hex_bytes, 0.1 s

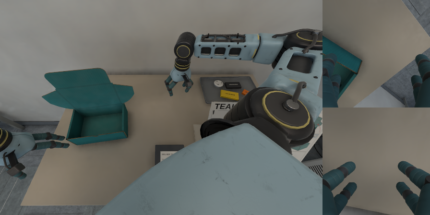R 82 476 411, 0 100 0, -96 0 -30, 62, tips 19 -38 131, 19 40 131, -19 41 131, -19 -40 131. L -388 438 94, 0 100 -1, -72 0 -70, 112, tips 19 66 131, 19 -66 131, -19 -66 131, -19 66 131. Base. Head -40 57. Camera 608, 0 84 54, 100 0 0

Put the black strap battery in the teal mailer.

7C975A82B7F17E58DE8068008008008007E08008007C480080083D800800800800800800800000800800800800800800800800800800800800800800800800800
